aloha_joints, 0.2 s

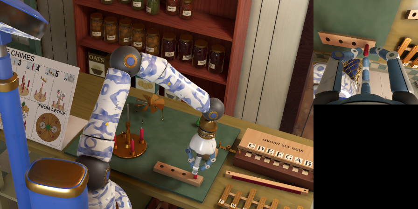R joints 4 38 -57 111 38 60 45, 336 -285 79, -5 11 -99, -58 -81 -6, 23, tips 0 -19 146, 17 10 146, -17 10 146. Torso joints 500. Base. Camera -922 -375 1246, 80 15 -59, 21 -98 4
[0.067, 0.671, -0.995, 1.936, 0.671, 1.054, 0.792, 0.16, 0.000, -0.019, 0.146, 0.017, 0.010, 0.146, -0.017, 0.010, 0.146, 0.500, 0.000, 0.000, 0.000]

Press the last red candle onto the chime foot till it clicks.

[0.070, 0.685, -0.987, 1.945, 0.692, 1.037, 0.778, 0.16, 0.000, -0.019, 0.146, 0.017, 0.010, 0.146, -0.017, 0.009, 0.146, 0.499, 0.000, 0.000, 0.000]
